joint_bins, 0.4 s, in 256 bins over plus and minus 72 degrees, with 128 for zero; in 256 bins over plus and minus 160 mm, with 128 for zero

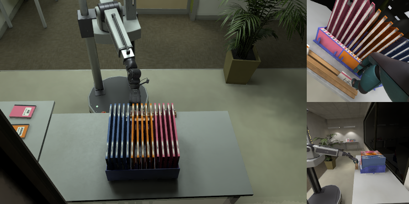R joints -10 70 45 -25 -32 37, 664 78 91, 9 -2 -100, 98 -17 9, 17, tips 15 31 122, 24 63 123, 6 64 123, -9 31 78, -18 32 70. Torso joints 713. Base. Camera 1680 -106 1359, -62 18 -76, 24 97 3

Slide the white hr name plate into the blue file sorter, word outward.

128 128 129 128 128 128 47 128 128 128 128 128 128 128 128 128 128 128 128 128 128 128 128 128 128 128
